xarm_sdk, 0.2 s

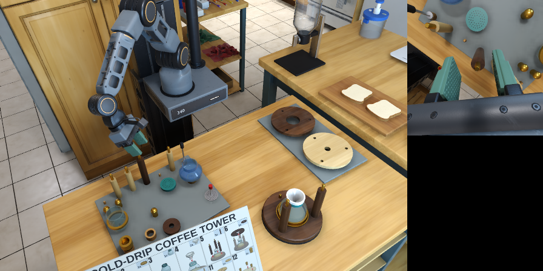R 402 -308 1070, 29 32 -90, 74 -67 0, 45. Base. Camera 1201 -455 1837, -65 32 -69, 50 86 -7
arm.set_servo_cartesian([401.7, -308.3, 1069.8, 179.7, -25.4, 48.1])
arm.set_gripper_position(406)
base.move(0.0, 0.0, 0.0)

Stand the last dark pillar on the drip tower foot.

arm.set_servo_cartesian([397.8, -312.7, 1067.9, 180.2, -24.9, 48.6])
